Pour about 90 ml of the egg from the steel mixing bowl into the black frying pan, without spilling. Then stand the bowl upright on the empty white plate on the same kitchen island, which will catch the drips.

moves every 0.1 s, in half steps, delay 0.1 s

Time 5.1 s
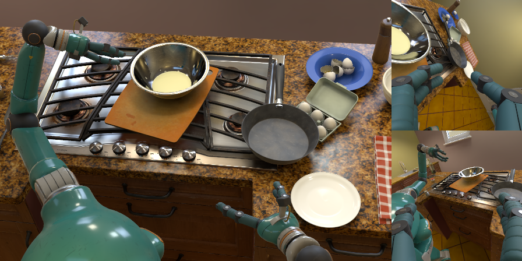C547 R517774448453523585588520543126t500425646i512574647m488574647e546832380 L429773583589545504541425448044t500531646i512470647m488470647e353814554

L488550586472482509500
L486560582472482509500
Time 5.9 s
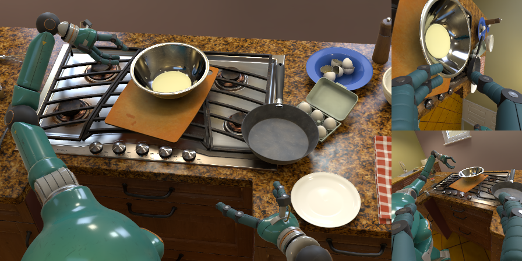C547 R517774448453523585588520543126t500425646i512574647m488574647e546832380 L422800615582557505557419491044t500531646i512470647m488470647e354812555

L492566534486490505500
L494552523491494504500
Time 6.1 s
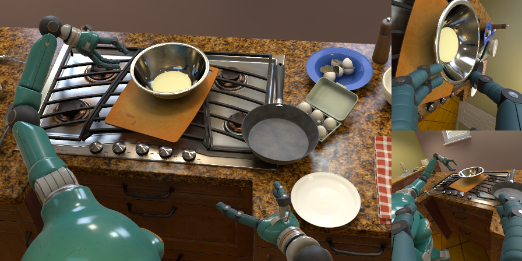C547 R517774448453523585588520543126t500425646i512574647m488574647e546832380 L421808620581559504559419499044t500531646i512470647m488470647e355812555

L496536512495496503500
L499522506
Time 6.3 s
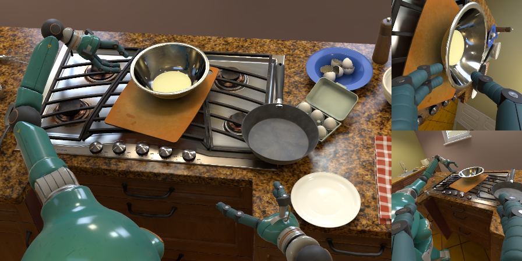C547 R517774448453523585588520543126t500425646i512574647m488574647e546832380 L421813622580560504560420502044t500531646i512470647m488470647e355813556

L499510503500498500500
hold
